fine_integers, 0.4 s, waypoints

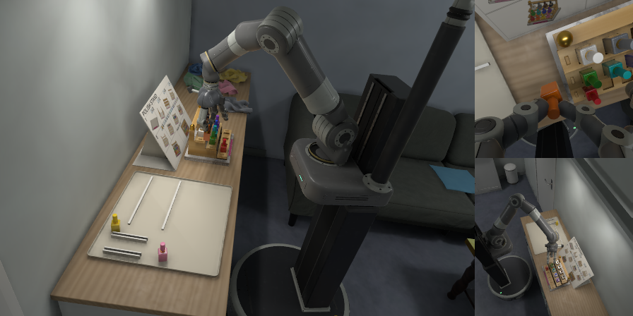R 461 -299 993, -2 -4 -100, -54 -84 4, 9, tips 0 -18 175, 30 95 176, 0 14 178, -30 104 173. Base. Camera 558 920 1687, -16 -81 -57, -99 10 13
46097,-29913,99310,29712,-8807,-157,922,0,-1807,17510,3034,9493,17645,0,1445,17765,-3034,10390,17289,0,0,0

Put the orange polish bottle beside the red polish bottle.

39275,-38160,99123,29531,-9268,-207,0,0,-525,16955,3034,9454,17662,0,-584,16790,-3034,10811,16994,15,3,0
